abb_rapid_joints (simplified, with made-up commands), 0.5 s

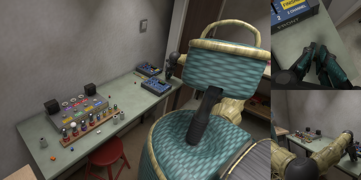R joints 126 80 56 106 78 79 58, 700 -617 34, 29 -19 -94, -55 -84 0, 12. Torso joints 485. Base. Camera -89 347 741, 64 -50 -59, -59 -81 5
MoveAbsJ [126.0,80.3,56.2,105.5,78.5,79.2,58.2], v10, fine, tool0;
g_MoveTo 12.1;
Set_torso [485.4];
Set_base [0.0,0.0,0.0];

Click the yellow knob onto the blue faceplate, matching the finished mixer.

MoveAbsJ [128.1,75.4,59.5,109.7,82.2,84.3,63.8], v200, fine, tool0;
g_MoveTo 0.0;
Set_torso [484.4];
